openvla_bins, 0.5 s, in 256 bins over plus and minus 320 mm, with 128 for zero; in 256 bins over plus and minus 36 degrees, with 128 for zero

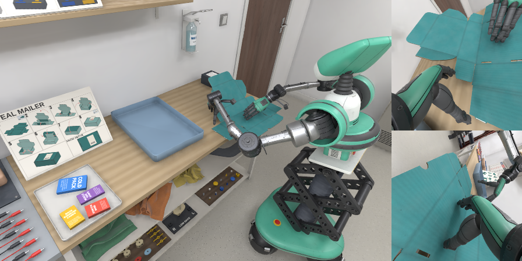R 363 -100 1558, -41 46 79, -71 38 -59, 96, tips 15 -10 122, 21 106 124, 4 107 126, -13 107 122, -28 104 102. L 118 -80 1453, -5 79 61, -15 60 -79, 96, tips 15 20 119, 19 -109 123, 4 -109 124, -13 -109 121, -28 -106 101. Base. Camera 1643, 5 -79 -61

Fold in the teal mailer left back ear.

128 128 128 128 128 128 255 128 128 128 128 128 128 128 128 128 128 128 128 128 128 128 153 133 119 149 107 164 220 128 120 130 127 133 129 128 131 129 128 129 128 128 129 128 128 128 128
